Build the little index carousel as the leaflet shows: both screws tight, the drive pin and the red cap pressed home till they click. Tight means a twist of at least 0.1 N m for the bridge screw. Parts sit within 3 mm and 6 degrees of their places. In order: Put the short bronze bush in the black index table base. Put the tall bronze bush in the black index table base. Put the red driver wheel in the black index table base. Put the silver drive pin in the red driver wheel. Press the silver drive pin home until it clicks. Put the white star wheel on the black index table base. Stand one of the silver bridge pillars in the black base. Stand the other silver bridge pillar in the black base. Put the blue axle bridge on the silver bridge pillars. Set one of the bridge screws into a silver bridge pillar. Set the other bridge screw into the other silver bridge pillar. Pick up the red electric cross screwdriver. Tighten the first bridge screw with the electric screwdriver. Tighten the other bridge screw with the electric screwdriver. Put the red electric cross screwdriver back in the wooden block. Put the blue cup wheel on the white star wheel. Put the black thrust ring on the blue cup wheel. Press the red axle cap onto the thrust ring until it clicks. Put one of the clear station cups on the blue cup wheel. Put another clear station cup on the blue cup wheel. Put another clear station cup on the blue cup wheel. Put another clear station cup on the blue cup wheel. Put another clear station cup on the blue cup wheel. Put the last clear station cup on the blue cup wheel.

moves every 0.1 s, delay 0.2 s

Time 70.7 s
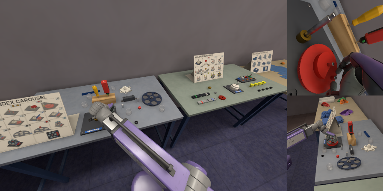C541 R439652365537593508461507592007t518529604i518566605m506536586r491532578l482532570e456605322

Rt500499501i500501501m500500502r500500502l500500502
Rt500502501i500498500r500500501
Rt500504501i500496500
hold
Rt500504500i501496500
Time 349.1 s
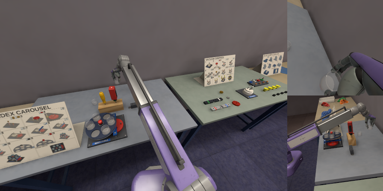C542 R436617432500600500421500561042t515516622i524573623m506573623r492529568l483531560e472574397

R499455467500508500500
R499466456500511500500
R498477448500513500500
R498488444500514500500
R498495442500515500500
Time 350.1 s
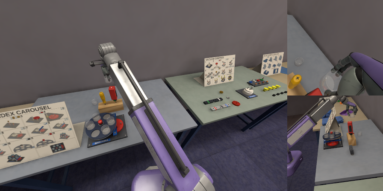C542 R434589391499600500449499586042t515516622i524573623m506573623r492529568l483531560e466552351

R497509444500514500500
R498519447499513500500
R498530455499511500500
R498542466499509499500
R499551478499506499500
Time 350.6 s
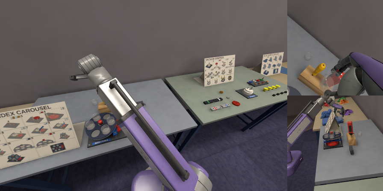C541 R433594362499600501472499596042t515516622i524573623m506573623r492529568l483531560e461557322

R500554489
R500553496
R500550498
R501541499t502508499m500496499
R501528500
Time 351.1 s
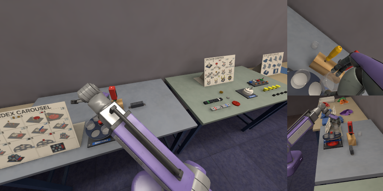C541 R432619351500600500482500598042t515516622i524573623m506573623r492529568l483531560e460579311

R501515500
R501506500
hold
hold
hold
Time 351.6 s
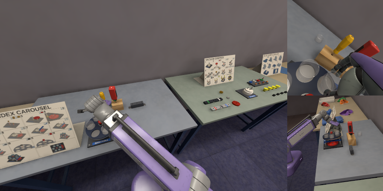C541 R432633351500600500481500598042t516516622i524573623m506573623r492529568l483531560e461591311

Rt499508499
hold
hold
R501500500
hold
hold
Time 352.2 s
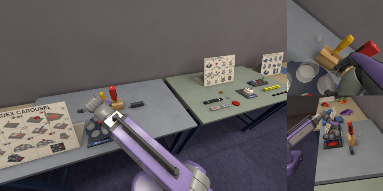C541 R432633351500600500481500598042t515516622i524573623m506573623r492529568l483531560e461591311

hold
R500502500
R500505500
R500506499
R501506499
hold
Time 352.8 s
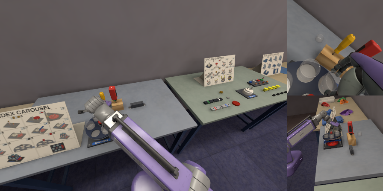C541 R432635351500600500481500598042t515516622i524573623m506573623r492529568l483531560e461592311

hold
hold
R501500500t501506499i499497499m500497499r500500499
Rt500502500i500499500m500499500
R501500500t500499500i500501500m500501500r499500500l500500499
Rr499500500l500500499
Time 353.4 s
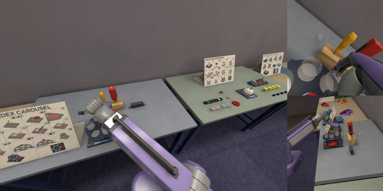C541 R432636351500600500481500598042t515516622i524573623m506573623r492529568l483531561e461593311

Rt500499500i500501500m500501500r500500499l500500501
R501498500t500499500i500501500m500501500r501500500l500500501
R501493500t500497500i500503500m500503500
R501487500t500494500i500508500m500508500r500500503l500500502
R501483500i500509500m500509500r499501506l500501504
R501483500t500498500r499501506l500501508
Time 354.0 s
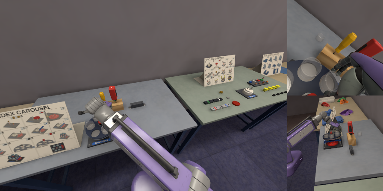C541 R432635351500600500481500598047t515514622i524576623m506576623r492529569l482531560e461593311

R501490500t500501500r499502506
R501496500t500502500r500501503l500501502
Rr500501502l500501502
Rl500501502
Rl500500503
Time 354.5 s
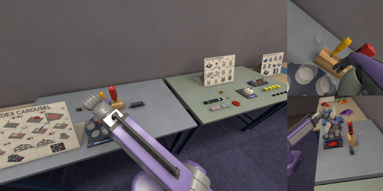C541 R432630351500600500481500598059t515510622i524584623m506584623r491531577l482531568e460588311

R501498500l500500502
R501494500
R499485500
R495474502500501500500
R485470507500502500500t500499500m500501500
R471472513500503500500
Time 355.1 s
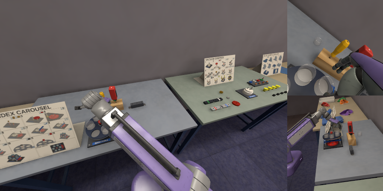C541 R431625351500600500481500598059t515511622i524584623m506584623r491531578l482532570e460586311

R460481518500504500500
R454490522500504501500
R454496525500504501500i500501500
R457499528500504501500
R461499533501504500500
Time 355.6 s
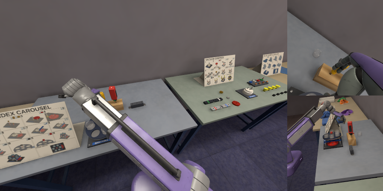C541 R413615360500600500488500599060t515510622i524584623m506585623r491531578l482532570e443575319

R466499539501505500500
R473499541501505501500
R481499537500504501500
R487501535500503501500
R489504535501503501500
